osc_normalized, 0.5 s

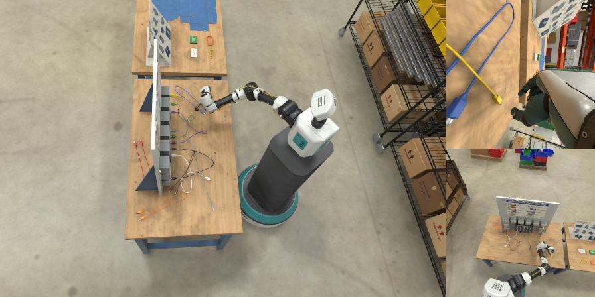R 129 -750 74, -69 1 -72, -2 -100 0, 16, tips 15 25 124, 15 69 126, 6 44 74, -10 40 66, -22 39 60. Base. Camera 1114 273 1968, -37 -29 -88, -77 62 12

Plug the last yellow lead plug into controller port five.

[-0.026, 0.003, -0.177, 0.005, 0.000, 0.021, 0.68, 0.000, 0.000, 0.000, 0.000, 0.000, 0.000, 0.000, 0.000, 0.000, 0.000, 0.000, 0.000, 0.000, 0.000, 0.000, 0.000, 0.000, 0.000]
